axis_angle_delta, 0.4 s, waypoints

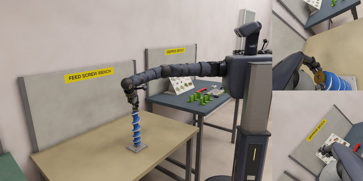R 438 -66 594, -1 100 -5, 100 1 5, 96, tips 15 -12 123, 21 106 124, 4 106 125, -13 107 122, -28 104 102. L -114 741 292, 0 0 -100, -100 10 0, 26, tips 16 -26 124, 24 -67 125, 6 -68 125, -10 -43 56, -22 -42 51. Camera -1236 565 731, 95 14 -27, 13 -99 -4

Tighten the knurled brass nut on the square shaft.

right position: 0.0 0.1 0.0
left position: 0.0 0.1 0.0; rotation: -0.22 0.00 0.98 2.3; gripper: 2.9; thumb: 0.0 0.2 0.0; index: 0.0 -0.2 0.0; middle: 0.0 -0.2 0.0; ring: 0.0 0.1 -0.1; little: 0.0 0.0 0.0
